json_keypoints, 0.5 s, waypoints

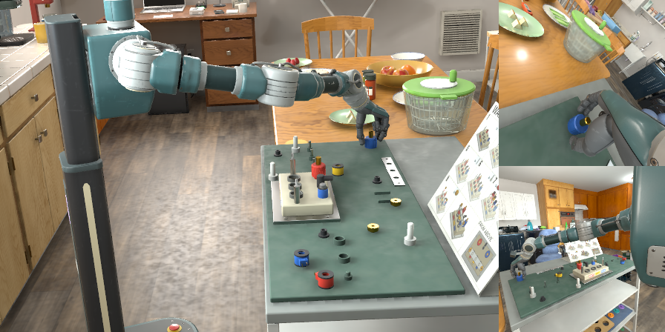R 762 -29 839, 0 0 -100, 98 22 0, 49, tips 15 15 124, 24 78 125, 7 79 125, -10 40 66, -21 40 59. Base. Camera -216 -1800 1548, 29 88 -36, 94 -33 -5
{"arm": {"points": [761.7, -29.0, 958.6, 728.5, -36.5, 838.5, 795.3, -21.5, 838.6], "thumb": [14.9, 14.8, 123.9], "index": [24.2, 78.1, 125.4], "middle": [6.8, 78.7, 125.4], "ring": [-9.7, 40.4, 65.9], "little": [-21.1, 39.6, 59.1]}, "base": [0.0, 0.0, 0.000]}

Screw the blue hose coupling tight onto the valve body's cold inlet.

{"arm": {"points": [761.9, -29.5, 958.6, 733.0, -36.0, 838.6, 791.0, -23.0, 838.7], "thumb": [14.9, 19.9, 124.9], "index": [24.2, 73.1, 125.4], "middle": [6.8, 73.7, 125.4], "ring": [-9.7, 40.2, 65.6], "little": [-21.7, 39.6, 59.4]}}
